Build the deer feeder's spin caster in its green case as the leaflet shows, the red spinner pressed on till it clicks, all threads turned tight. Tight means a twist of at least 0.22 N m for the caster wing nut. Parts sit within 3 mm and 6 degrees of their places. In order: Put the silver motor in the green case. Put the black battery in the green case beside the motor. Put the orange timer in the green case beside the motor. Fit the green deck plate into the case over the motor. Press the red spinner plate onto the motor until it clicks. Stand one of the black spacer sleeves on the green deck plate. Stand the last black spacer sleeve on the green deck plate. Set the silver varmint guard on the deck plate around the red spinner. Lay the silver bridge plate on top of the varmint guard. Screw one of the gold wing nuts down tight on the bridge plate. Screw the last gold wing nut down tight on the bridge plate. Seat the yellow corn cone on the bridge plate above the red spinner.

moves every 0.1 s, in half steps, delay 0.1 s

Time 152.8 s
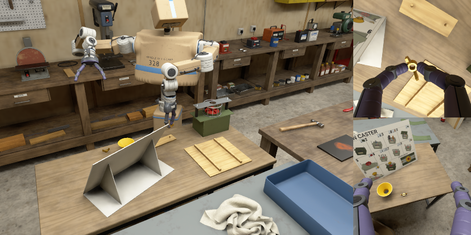C529 R391627584517557420402500479126t500426646i500574647e350609675 L498684560500600501543499590012t500515645i500487645e542602586

R503448503e501456494 L503448503e493452502
R503448503e501456494 L503450505e493454502
R503450503e501458496 L503452503e493454502
R503454503e500458498 L503456503e493456502
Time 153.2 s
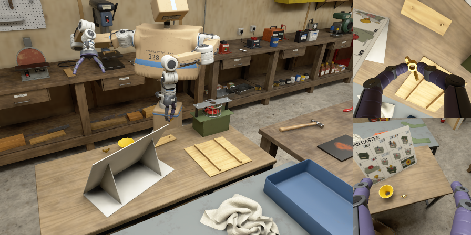C529 R391618584517558420402500479126t500426646i500574647e350600675 L498674560500600501543499590012t500515645i500487645e542592586

R503466503e500466500 L503466503e491464502
R503480503e500480500 L503480505e492478500
hold
hold
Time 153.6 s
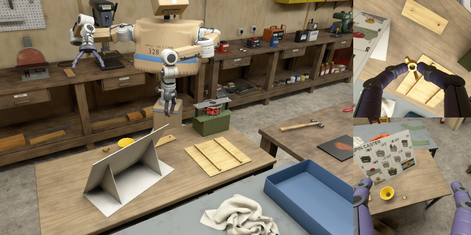C529 R391612584517558420402500479126t500426646i500574647e350595676 L498668560500600501543499590012t500515645i500487645e542587586

hold
hold
hold
B500500502
B499500508
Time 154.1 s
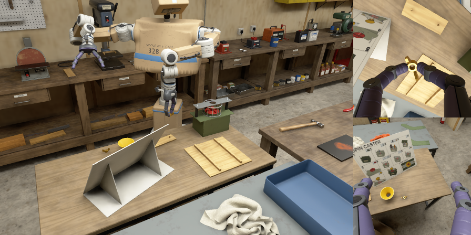C529 R391612584517557420402500479126t500426646i500574647e350595675 L498668560500600501543499590012t500515645i500487645e542587586

B498500518
B497499529
B496499538
B495499546
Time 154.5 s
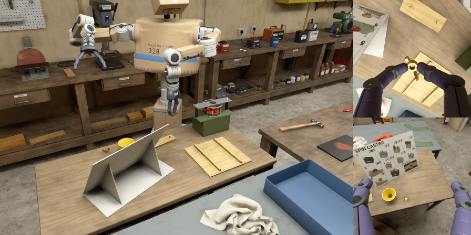C529 R397612579521557421404500474126t500426646i500574647e350595666 L505668562500600501538499593012t500515645i500487645e549587591

B495499555
B494499563
L503498503 B493499569
B492498576
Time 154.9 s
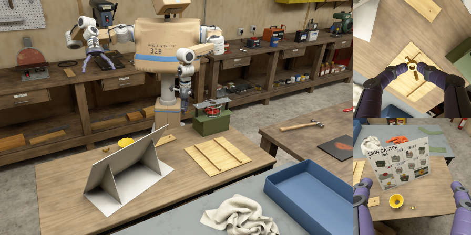C529 R416612566536558426410500456126t500426646i500574647e354595644 L526668569500600501520499598012t500515645i500487645e563587604

B492498579
B491498584
B491498586
B491498588
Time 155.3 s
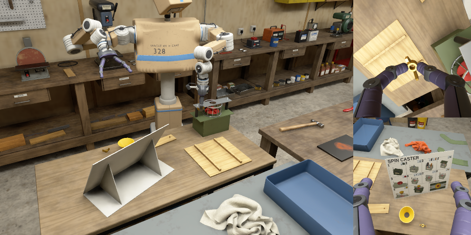C529 R440612556550557435421500439126t500426646i500574647e364595617 L546668581500600501500499600012t500515645i500487645e577587626

B491498587
B491498586
B492498581
B492498580
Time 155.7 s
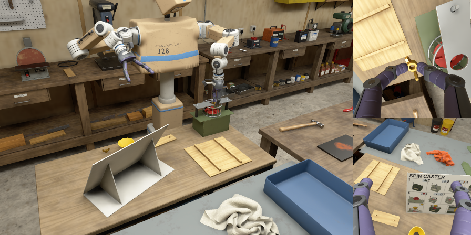C529 R470612551564558449438500422126t500426646i500574647e382595592 L568668601500600501475499597012t500515645i500487645e586587652

B492498574
B493498570
B494499560
B494499553
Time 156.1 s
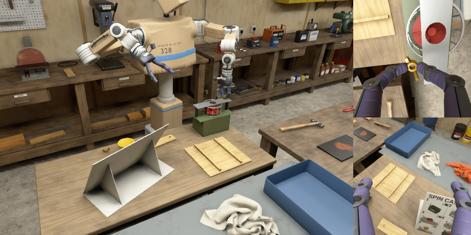C529 R496612552573557464456500410126t500426646i500574647e401595575 L581668621500600501456499590012t500515645i500487645e589587674

B495499545
B496499536
B498500526
Li500514494 B498500517
